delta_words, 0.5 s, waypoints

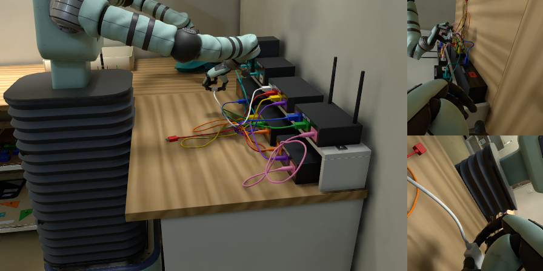R 29 437 1303, -7 95 30, -100 -8 2, 9, tips 15 24 91, 15 53 92, 5 38 53. L 17 413 1683, 60 79 14, -23 0 97, 8, tips 14 -25 90, 15 -54 92, 6 -37 62. Base. Camera 531, -1 43 90, 100 2 0

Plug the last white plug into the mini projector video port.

R right 37 up 25 away 19 tipaway 1 cw 38 tipright 1 close 9t503525484i505476482m500500500 L right 0 tipaway 0 close 1t500500500i500500500m500500499 B500500500
